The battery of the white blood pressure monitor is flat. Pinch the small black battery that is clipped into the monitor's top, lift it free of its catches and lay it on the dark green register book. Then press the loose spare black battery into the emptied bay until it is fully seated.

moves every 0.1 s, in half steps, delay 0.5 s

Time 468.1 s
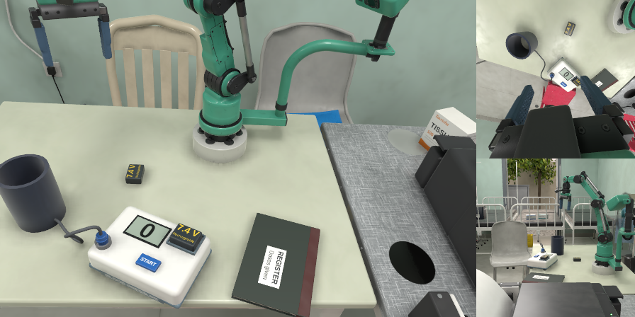C542 R446568381498600493585505553076

hold
R507502496500496500500
R520504489499492502500
R541516475498476509500
R563534462497456515500
R574552455498436519500
R576562457497420523500
R571566460496412528500
R563566462497412530500
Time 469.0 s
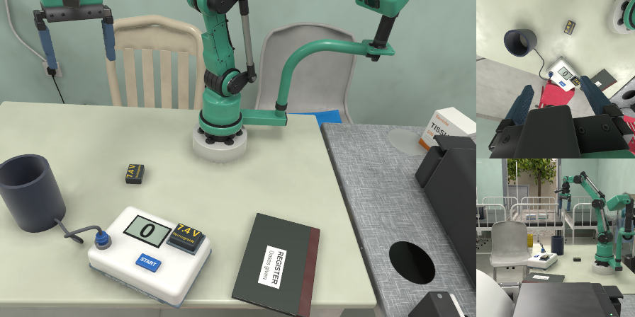C542 R450569378496600493580507559076

R559568463497410530500
R555568466497410532500
R554570466498410533500
R551570465498412533500
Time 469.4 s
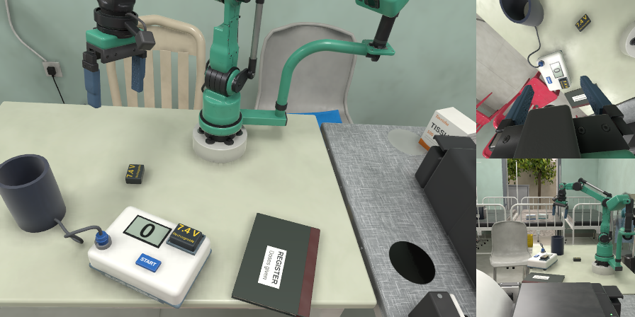C542 R465581369485598486538519591076

R551576463498412533500
R552584461496412536500
R548588461496420534500
R542592463497432530500
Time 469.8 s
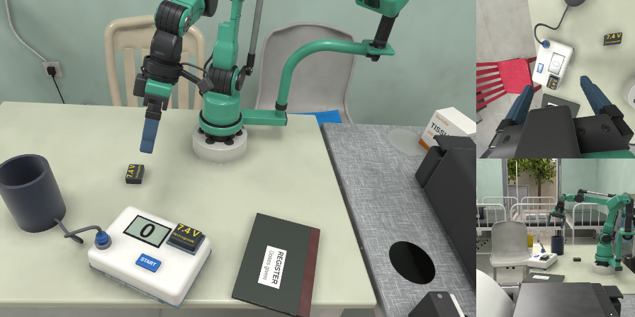C542 R477595362476593472472521594076

R528578471497454521500
R515558478498474511500
R505534486499490504500
R501520494
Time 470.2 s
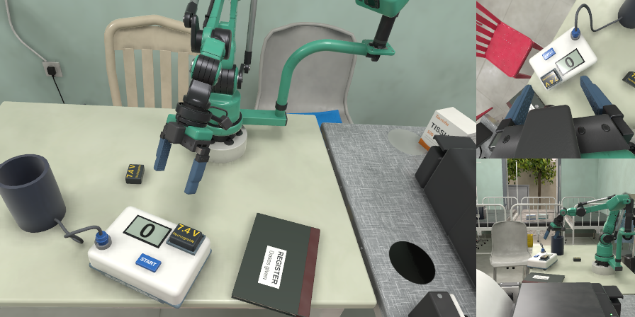C542 R487612354476586455420508559076

R500508498
hold
hold
hold
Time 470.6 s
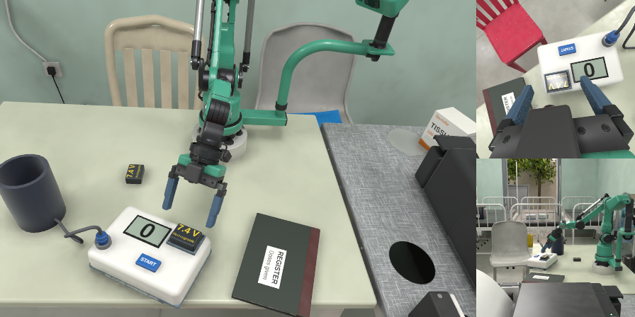C542 R491625349478583448408500539076

hold
R497516495
R493534489
R491542490
R494538493
R497526497
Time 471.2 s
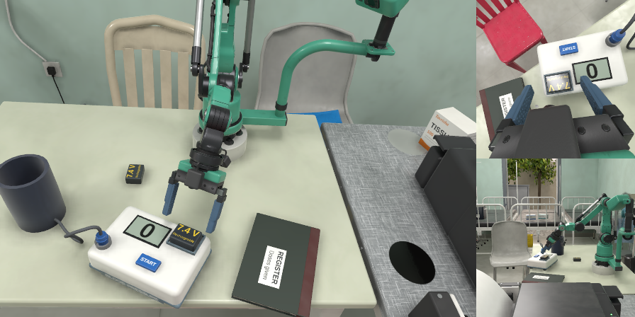C542 R491626349478583448408500539076

hold
hold
R500500500500500500464
hold
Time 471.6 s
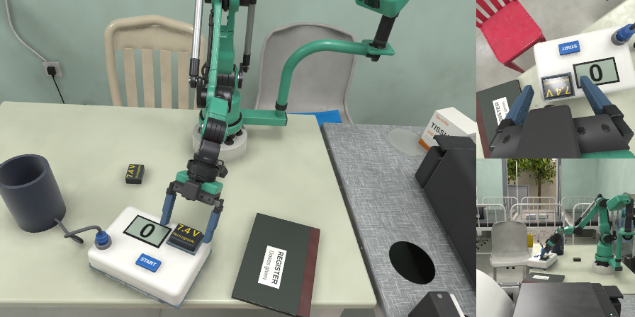C542 R489633347478583448408500539076

hold
hold
hold
hold
hold
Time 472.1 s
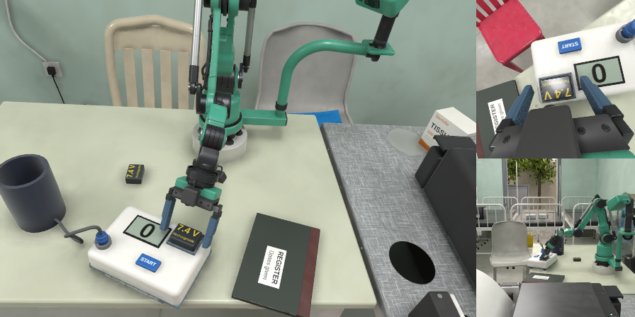C542 R489634347478583448408500539076

hold
R500498500503500505500
R501496498505500513500
R501494498508500517500
R501494498506500517500
R502492500505500511500
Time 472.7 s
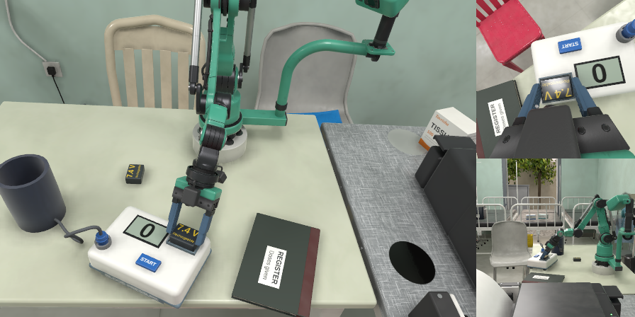C542 R489634347478583448408500539049

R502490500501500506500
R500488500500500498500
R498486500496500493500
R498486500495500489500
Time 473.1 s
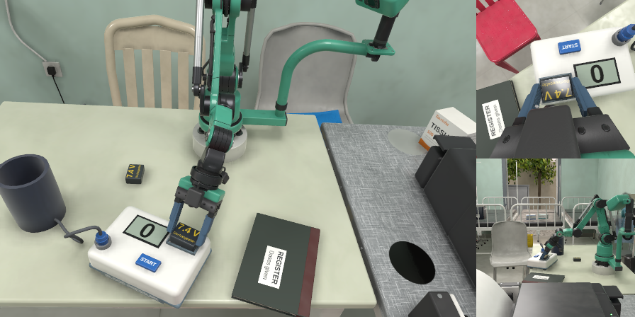C542 R490634347470583452408489539049

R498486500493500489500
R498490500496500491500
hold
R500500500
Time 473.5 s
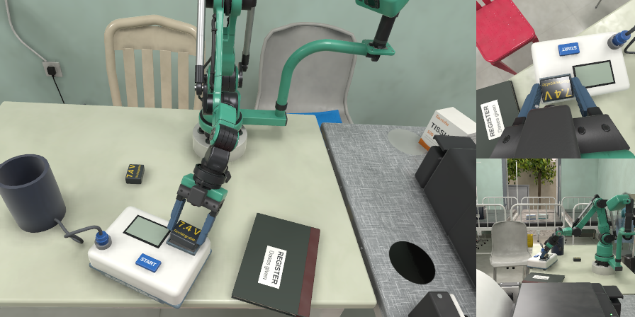C542 R490631347470583452408490539049

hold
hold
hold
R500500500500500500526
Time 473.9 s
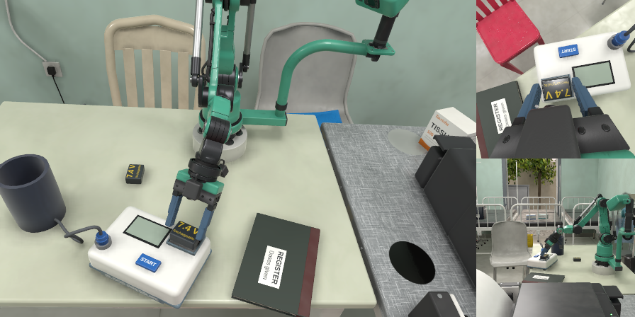C542 R489629347475583450408496539050

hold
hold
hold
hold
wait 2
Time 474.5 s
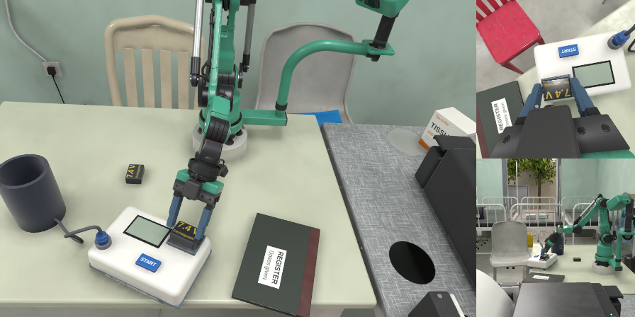C542 R489629347475583450408496539040

hold
hold
hold
R503492505498500500500
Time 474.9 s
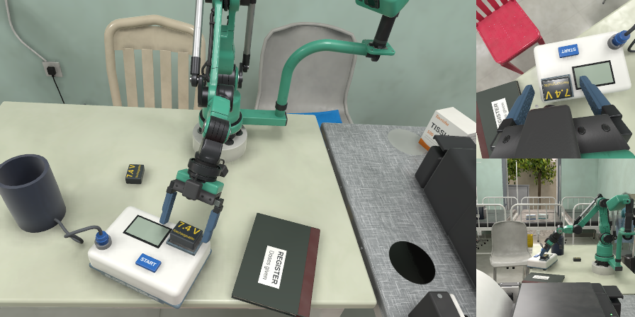C542 R489629347475583450408496539076

R504488507497502503500
R503502503495506503500
R497520497495508505500
R496526493495506503500
R496522493
R497512495
hold
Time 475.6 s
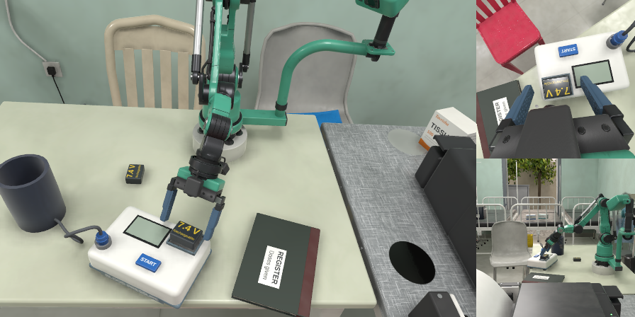C542 R490628348474582449408496540076

R500500500
R500500500500500500464
hold
R500500500
